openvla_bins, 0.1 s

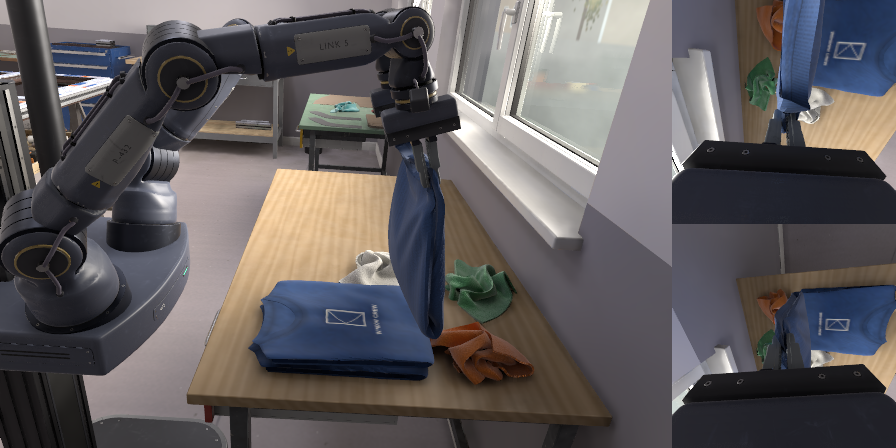R 152 -75 752, 25 88 40, -97 23 9, 7. L 150 -165 952, 25 88 41, -97 23 9, 7. Base. Camera 1421, 7 -91 -41

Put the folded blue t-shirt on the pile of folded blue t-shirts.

135 133 131 128 130 125 9 135 133 130 128 128 126 11 128 128 128
